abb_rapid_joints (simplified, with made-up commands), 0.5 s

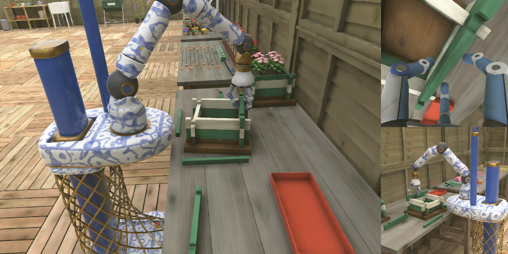R joints -31 33 -18 97 12 51 18, 521 146 164, 0 -1 -100, 99 -16 0, 63, tips 0 -29 147, 38 22 147, -39 23 147. Torso joints 588. Base. Camera 321 -915 661, -2 87 -49, 100 0 -5
MoveAbsJ [-30.8,33.4,-17.5,97.3,11.8,51.1,17.7], v10, fine, tool0;
g_MoveTo 62.7;
Set_thumb [0.0,-28.7,146.8];
Set_index [38.5,22.5,146.6];
Set_middle [-38.6,22.7,146.5];
Set_torso [587.8];
Set_base [0.0,0.0,0.0];

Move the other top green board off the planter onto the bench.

MoveAbsJ [-30.7,33.9,-17.2,98.6,12.1,49.2,17.5], v30, fine, tool0;
g_MoveTo 55.8;
Set_thumb [0.0,-23.7,148.8];
Set_index [32.5,18.5,147.6];
Set_middle [-32.6,18.7,147.5];
Set_base [-0.1,0.0,0.0];
